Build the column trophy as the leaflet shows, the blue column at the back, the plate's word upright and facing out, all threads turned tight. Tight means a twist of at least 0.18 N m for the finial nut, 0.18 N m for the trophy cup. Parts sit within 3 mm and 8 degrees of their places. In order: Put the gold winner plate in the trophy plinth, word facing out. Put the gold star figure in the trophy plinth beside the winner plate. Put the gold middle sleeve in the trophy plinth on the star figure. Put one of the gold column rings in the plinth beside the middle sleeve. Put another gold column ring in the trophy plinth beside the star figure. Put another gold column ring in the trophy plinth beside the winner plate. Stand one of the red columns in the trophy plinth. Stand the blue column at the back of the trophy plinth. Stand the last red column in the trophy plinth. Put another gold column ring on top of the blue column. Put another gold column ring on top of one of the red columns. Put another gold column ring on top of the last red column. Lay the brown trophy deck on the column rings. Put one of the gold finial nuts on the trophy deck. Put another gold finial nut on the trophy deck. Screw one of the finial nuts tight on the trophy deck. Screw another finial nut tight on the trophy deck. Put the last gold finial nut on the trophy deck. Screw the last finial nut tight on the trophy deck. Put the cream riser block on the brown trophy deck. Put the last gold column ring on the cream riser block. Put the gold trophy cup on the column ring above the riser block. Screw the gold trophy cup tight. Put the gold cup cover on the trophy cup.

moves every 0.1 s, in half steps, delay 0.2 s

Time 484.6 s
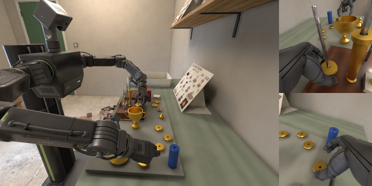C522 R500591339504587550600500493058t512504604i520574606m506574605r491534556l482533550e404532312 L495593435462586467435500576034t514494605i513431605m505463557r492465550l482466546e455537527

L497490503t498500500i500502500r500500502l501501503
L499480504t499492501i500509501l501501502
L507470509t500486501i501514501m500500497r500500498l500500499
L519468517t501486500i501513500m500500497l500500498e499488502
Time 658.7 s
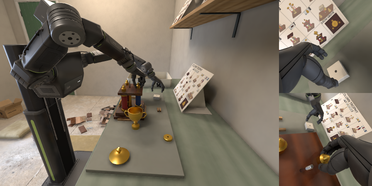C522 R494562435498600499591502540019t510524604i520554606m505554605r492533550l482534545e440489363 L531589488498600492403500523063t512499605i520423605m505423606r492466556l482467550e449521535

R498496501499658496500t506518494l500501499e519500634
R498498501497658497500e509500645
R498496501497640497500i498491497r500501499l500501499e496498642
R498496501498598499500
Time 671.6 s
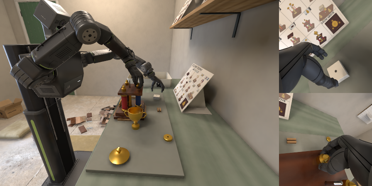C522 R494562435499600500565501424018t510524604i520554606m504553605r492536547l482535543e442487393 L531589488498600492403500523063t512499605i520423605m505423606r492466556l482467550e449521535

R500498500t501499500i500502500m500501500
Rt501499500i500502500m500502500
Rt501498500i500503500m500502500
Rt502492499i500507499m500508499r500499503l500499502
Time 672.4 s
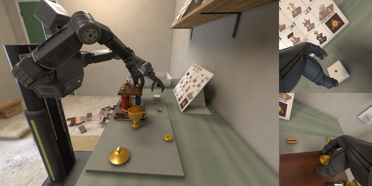C522 R494562435499600500566501424036t511515604i520562605m504563605r492535550l482533545e443487393 L531589488498600492403500523063t512499605i520423605m505423606r492466556l482467550e449521535

Rm500499500r500500502l500500501
Rl500500501
Rr500500502
Rl500500501
Rl500500501
Rl500500501
hold
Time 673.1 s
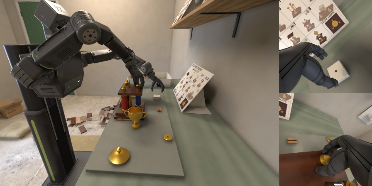C522 R494562435499600500566501424035t513516604i520563606m505563605r492534555l482533549e443487393 L531589488498600492403500523063t512499605i520423605m505423606r492466556l482467550e449521535

Rt500503500i500497500m500499500l500499501
R497500497t501509499i500494499m500496499r500500499l501500500
R495500497500478500500t500503500i500498500m500498500r500499500l500500501
R497500497502438499500t500498500i500502500
R497498497502400499500i500503500
R497498497502374499500e505516374
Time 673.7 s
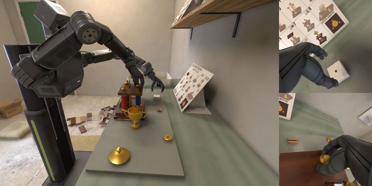C522 R494562435499600500569501428027t513521604i520559605m505560605r492534555l482533550e443487392 L531589488498600492403500523063t512499605i520423605m505423606r492466556l482467550e449521535

R495498497502386499500t500506500i500495500m500495500
R495498497501424498500t500510500i500489500e509530414
Rt500505500i500495500m500495500
Rt500499500m500495500
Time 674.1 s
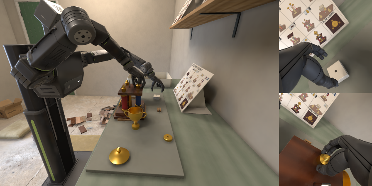C522 R494562435499600500598501478026t513520604i520558605m505558605r492533556l482533550e443488377 L531589488498600492403500523063t512499605i520423605m505423606r492466556l482467550e449521535

Rm500495500
Rt501511497i499492498m500497498r500501499l501500499
R496500499500508500500t501520494i499489497m500493496r500500497l501500498
R496498499500522500500t502523492i498487496m500491495
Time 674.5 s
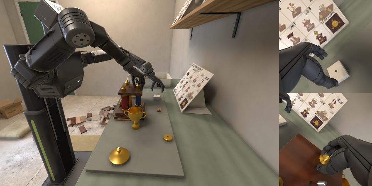C522 R494562435500600500599500488022t513521605i520556606m505554606r492533556l482533550e443490372 L531589488498600492403500523063t512499605i520423605m505423606r492466556l482467550e449521535

R498498499500534500500t502519495i498489497m500492497r500500497l500500498
R498498501500542500500t502519494i498488496m500492497l500500498
R498498499500544500500t503518495r500500498
R498498499500546500500i498489497r500500498l500500498e501494548
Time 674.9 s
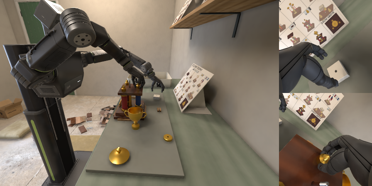C522 R494562435500600500597500477019t511523604i520555605m505554605r492534552l482533548e443490374 L531589488498600492403500523063t512499605i520423605m505423606r492466556l482467550e449521535

R498498499500546500500t507518494r500500498e495484555
R498498499499546498500t508521493i498488496m500491496r500500498l500501498
R498498499499546498500t509524491i498487495m499489495r500501498e493486556
R497498497499546498500t509526490i497486495m499488495l500501498e494492554
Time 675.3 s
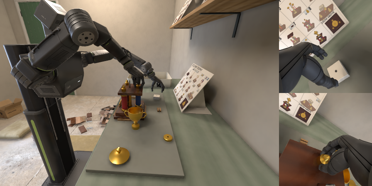C522 R494562435499600501589501455018t509523604i520554605m505554605r492533550l482533546e444489380 L531589488498600492403500523063t512499605i520423605m505423606r492466556l482467550e449521535

R497498497500546500500
R497498497500546500500t511525490r499501499
R497498497500540500500t512526490
R495498495
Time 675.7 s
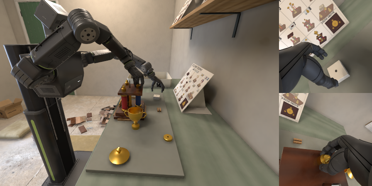C522 R494562435500600500576500435017t507524604i520553605m505555605r492534548l482535543e442487388 L531589488498600492403500523063t512499605i520423605m505423606r492466556l482467550e449521535

hold
Rt515526489m500487494r500501499
hold
R500498500500502500500i497484494m500491496
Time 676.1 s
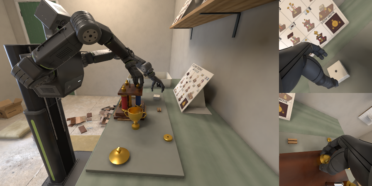C522 R494562435500600500566500425017t509524604i520554605m504553605r491535548l482535543e443488392 L531589488498600492403500523063t512499605i520423605m505423606r492466556l482467550e449521535

hold
R500498500
Rt507514496i499492497m500495498
Rt501500500i501500500m501500500
R500498500500498500500t500499500i500501500m500501500
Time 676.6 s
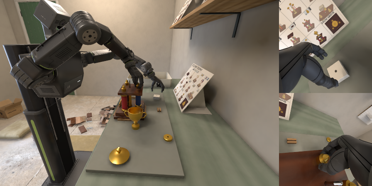C522 R494562435500600500566500425017t510524604i519554606m504552604r491536547l482535543e443488392 L531589488498600492403500523063t512499605i520423605m505423606r492466556l482467550e449521535

Rt501499500i500502500m500502500
Rt501499500i500502500m500502500
Rt501498500i500503500m500502500
Rt502493500i500507500m500508500r500500502l500500501
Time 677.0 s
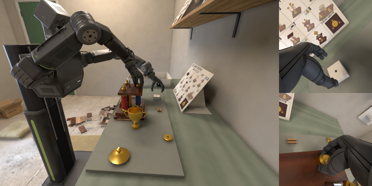C522 R494562435500600500566500425022t509521604i520556606m505555605r491536547l482535543e443488392 L531589488498600492403500523063t512499605i520423605m505423606r492466556l482467550e449521535

Rt503494500i500505500m500509500r500499503l500499504
Rt502497500m501505500r500498506
Rl500499502
Rt501504500i500498499r500499505l501499504
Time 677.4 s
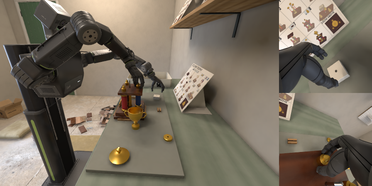C522 R494562435500600500566500425035t512515604i520562606m505563605r491535549l482534546e443488392 L531589488498600492403500523063t512499605i520423605m505423606r492466556l482467550e449521535

Rt501510499i499495499m500497500r500500502l501499502
R498498499500478500500t501502500i500498500m499500500r500500502l501500502
R498500499500438500500t500498500i500501500m500499500l500500501
R497498497500402500500
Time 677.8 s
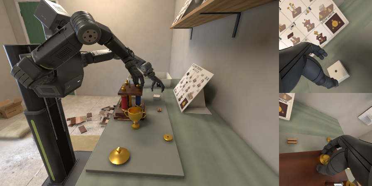C522 R494562435500600500567500425027t513521604i520559605m506562605r492534555l482533549e443488392 L531589488498600492403500523063t512499605i520423605m505423606r492466556l482467550e449521535

R497498497502376499500e501510384
R495498497502388499500e505526384
R495498497501424498500
hold
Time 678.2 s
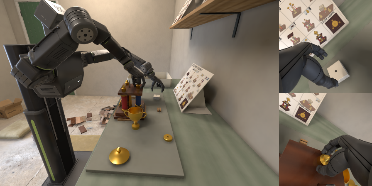C522 R494562435499600500594501465032t513518604i520561605m506562605r492534556l482533550e442487382 L531589488498600492403500523063t512499605i520423605m505423606r492466556l482467550e449521535

hold
Rt500505500i500495500m500495500
Rt500510500i500490500m500490500
Rt500511500i500489500m500489500
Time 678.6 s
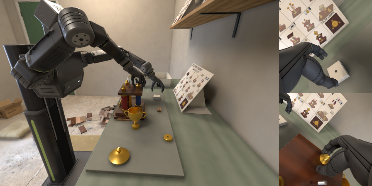C522 R494562435500600500599500489031t513518604i520561605m506561605r492534556l482533550e443489372 L531589488498600492403500523063t512499605i520423605m505423606r492466556l482467550e449521535

Rt500503500i499500500m499500500
Rt502515495i498495498m499495497r500500498l501500498
Rt503528488i498488495m499489494
Rt504531485i498484494m500486493r500500497
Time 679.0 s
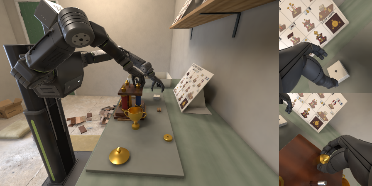C522 R494562435500600500599500489022t512522605i520556606m505556606r492534556l482533550e443490372 L531589488498600492403500523063t512499605i520423605m505423606r492466556l482467550e449521535

Rt505532485i498482494m500484493l501500498
Rm499483493r500500498
Ri497482494r500500498l500500498
Rm499484493r500500498l500500498
R499498496500502500500
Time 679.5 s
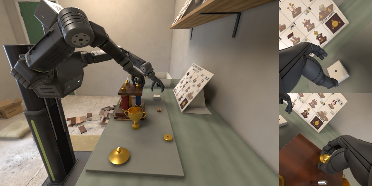C522 R494562435500600500599500489018t512524604i520554605m504554605r492533551l482533546e443490372 L531589488498600492403500523063t512499605i520423605m505423606r492466556l482467550e449521535

Rt506533484r500500498l500501498
hold
R497500497500510500500
R498500499500522500500i497483493r500501499l500501499
R498500499500534500500
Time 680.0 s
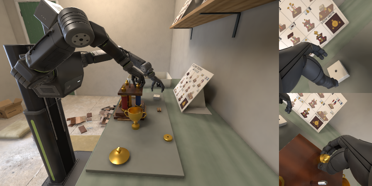C522 R494562435500600500599500488018t512524604i520554605m505554605r492533549l482534544e443490372 L531589488498600492403500523063t512499605i520423605m505423606r492466556l482467550e449521535

R498498499500542500500
R498498499500544500500r500501499l500501499
R497498497500546500500e504498545
R497498497500546500500e498488552
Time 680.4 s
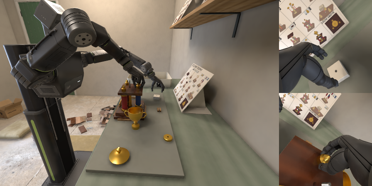C522 R494562435500600500596500472018t510524604i520554605m505555605r492534548l482535543e443489375 L531589488498600492403500523063t512499605i520423605m505423606r492466556l482467550e449521535

R497498497500546500500e492482560
R497498497500546500500t512533484r499501499e490484561
R497498497500546500500
R497498497500548500500t515532484
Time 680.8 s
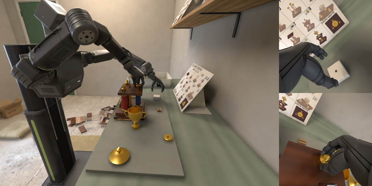C522 R494562435500600500586500450017t506525603i520554605m505555605r492535548l482535543e443488382 L531589488498600492403500523063t512499605i520423605m505423606r492466556l482467550e449521535

R497498497500548500500
R497498497500540500500
Rt515533484m499483492
R497498497500514500500
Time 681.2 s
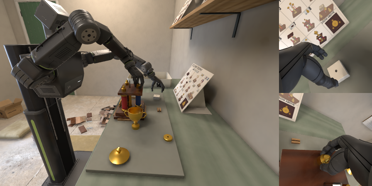C522 R494562435500600500572500430017t506525603i521553605m506555605r491536547l482535542e442487389 L531589488498600492403500523063t512499605i520423605m505423606r492466556l482467550e449521535

Rt516533483i497483493
R500498500
hold
hold
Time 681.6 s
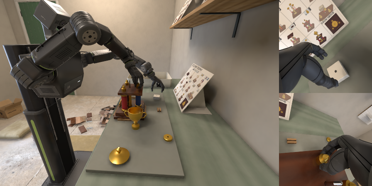C522 R494562435500600500565500424017t508525604i520554605m507554605r491536547l482535542e443488392 L531589488498600492403500523063t512499605i520423605m505423606r492466556l482467550e449521535

Rt517533482
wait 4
Rt511520493i498490497m498491496
R500498500500498500500t501502500i500499500m500499500
Rt500499500i500501500m500501500
R498500499500490500500t501499500i500501500m501502500
R498500499502458499500t502499500i500502500m501502500e495488468
R498500499502418499500t502498500i500503500m501503500
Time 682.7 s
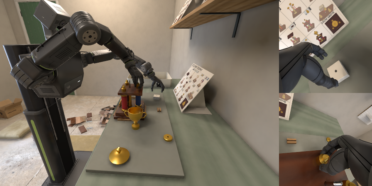C522 R494562435500600500566500425020t507523604i521555605m507555605r491536547l482535542e443488392 L531589488498600492403500523063t512499605i520423605m505423606r492466556l482467550e449521535

R497498497500386500500t503493500i500507500m500506500r500499502l500499501
R495498497500376500500t504494500i499504500m499505500r500498505l500498504e505522376
R495498497500404500500t503497500m498502500r500500504l500499503
Rr500500503l501499505
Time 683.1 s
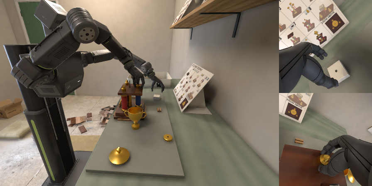C522 R494562435500600500586500449027t509520604i521559605m507559605r491535547l481535543e442486384 L531589488498600492403500523063t512499605i520423605m505423606r492466556l482467550e449521535

R498498499t501501500
Rt501503500i500498500m500498500r500499504l501499504
Rt500508500i500492500m500492500
Rt500511500i500488500m500488500
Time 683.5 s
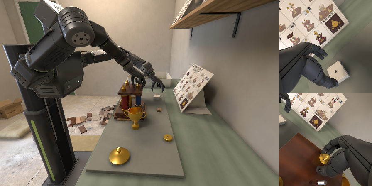C522 R494562435500600500599500488032t512517604i520561605m506561605r491534552l482533548e443489372 L531589488498600492403500523063t512499605i520423605m505423606r492466556l482467550e449521535

Rt500510500i500490500
Rt501505498i499496498m499497498
Rt503522491i497490495m499491494r500500498l500500498
Rt505536482i497482492m499484490
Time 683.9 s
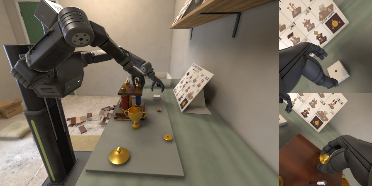C522 R494562435500600500599500489020t512522605i521555606m506554607r491534555l482533550e443489372 L531589488498600492403500523063t512499605i520423605m505423606r492466556l482467550e449521535

Rt505537480i497479491m499481490r500500497l501500498
Rt505535482i497479492m499481491l501500498
Rt505532484i496481493m499482492r500500498
Rt506534482i496480492m499481491r500500498l500500498
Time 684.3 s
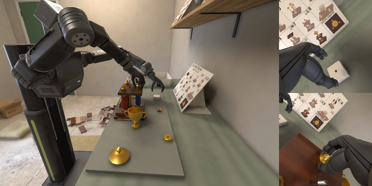C522 R494562435500600500599500489018t512525604i521555605m505554605r491534553l482533549e443489372 L531589488498600492403500523063t512499605i520423605m505423606r492466556l482467550e449521535

Rt506535482r500500498l500500498
R497498497502502499500t507537479i495478491m502482490r500500498
Rm504485491r500501498l500501498
R499498498500504500500i492478490m505486492r500501498
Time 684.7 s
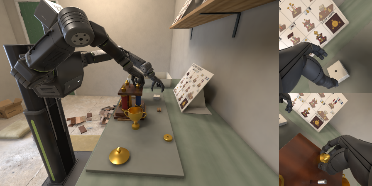C522 R494562435500600500599500489015t512526603i523554605m501551604r491534551l482533546e443489372 L531589488498600492403500523063t512499605i520423605m505423606r492466556l482467550e449521535

R500498500500514500500t505536479m503485492
R500498506500526500500i488477489r500501499l500501499
R498498509500538500500
R498498507500540500500
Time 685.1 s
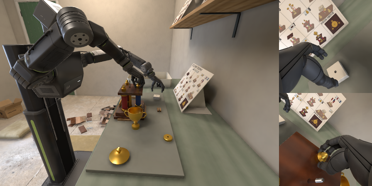C522 R494562433500600500599500486015t514526603i529553605m508551604r492534548l482534544e443489372 L531589487498600492403500523063t512499605i520423605m505423606r492466556l482467550e449521535

R497498505502532499500t508536479i490476488m498484492r500501499l500501499
hold
Rt511536479i493476489
hold
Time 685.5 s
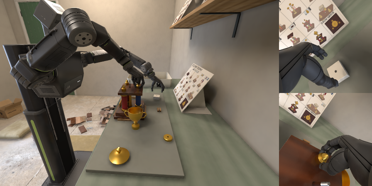C522 R494562434500600500594500467015t509526603i524554605m507552604r492535548l482535543e443489377 L531589488498600492403500523063t512499605i520423605m505423606r492466556l482467550e449521535

hold
Rt512537479i499477490
R498498507500502500500
R498498507500512500500
R498498507500526500500e501496533
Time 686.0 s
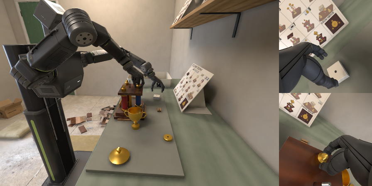C522 R494562434500600500593500463015t510526603i517554605m508552605r492536547l481535543e444489377 L531589488498600492403500523063t512499605i520423605m505423606r492466556l482467550e449521535

R498498507501536502500e495488549
R498498507501540502500e489482557
R498498507500532500500
hold
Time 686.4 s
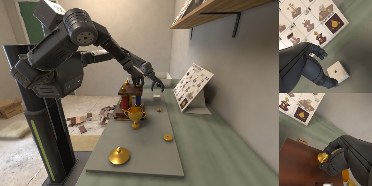C522 R494562434500600500589500454015t509526603i517554605m508552604r492536547l481535543e443488381 L531589488498600492403500523063t512499605i520423605m505423606r492466556l482467550e449521535

Rt515536478m496483490
hold
hold
Rt517536478m496482490
